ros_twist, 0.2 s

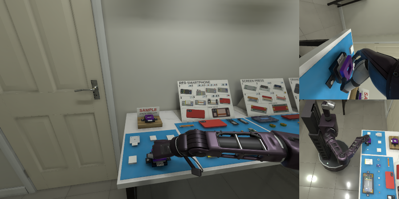R 476 -103 29, 64 -1 -77, 1 100 0, 34, tips 13 7 95, 13 71 95, 5 38 53, -8 35 47, -18 35 43. Base. Camera 143 -16 407, 93 -14 -35, -15 -99 0

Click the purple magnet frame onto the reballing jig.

twist: {linear: {x: 0.001, y: 0.001, z: -0.014}, angular: {x: 0.00, y: 0.00, z: 0.00}}
gripper: {position: 0.019}
thumb: {thumb_x: 0.000, thumb_y: 0.000, thumb_z: 0.000}
index: {index_x: 0.000, index_y: 0.000, index_z: 0.000}
middle: {middle_x: 0.000, middle_y: 0.000, middle_z: 0.000}
ring: {ring_x: 0.000, ring_y: 0.000, ring_z: 0.000}
little: {little_x: 0.000, little_y: 0.000, little_z: 0.000}
cmd_vel: {linear: {x: 0.000, y: 0.000}, angular: {z: 0.00}}
